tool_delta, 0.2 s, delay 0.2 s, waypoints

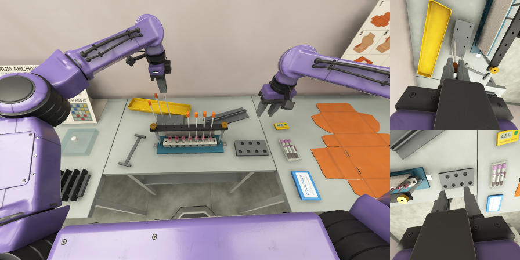R 276 427 370, 0 100 0, 100 0 5, 37. L -135 401 482, 0 100 0, 3 0 -100, 11. Base. Head -3 56. Camera 649, 0 83 56, 100 0 0

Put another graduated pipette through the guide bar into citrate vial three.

R499501500 L528561410500499500497 B500500500 E500500
